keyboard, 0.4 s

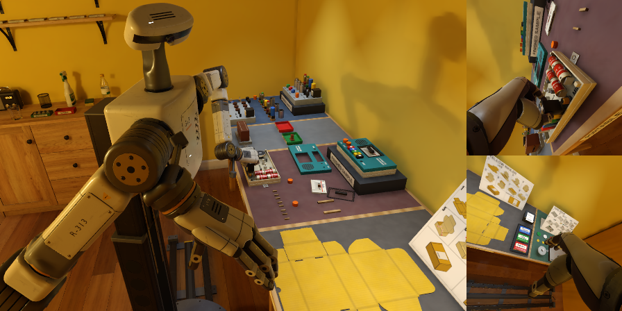R -24 400 377, 0 100 0, 99 0 -15, 96, tips 15 -12 123, 21 106 124, 4 106 125, -13 107 122, -28 104 102. L 43 829 1413, 3 74 67, -99 9 -5, 15, tips 16 -26 125, 15 -67 125, 7 -45 63, -11 -43 56, -22 -42 51. Base. Camera 891, -2 48 88, 100 5 0

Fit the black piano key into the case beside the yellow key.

L> f10 x14 thumb 1 0 0 ring 0 0 1
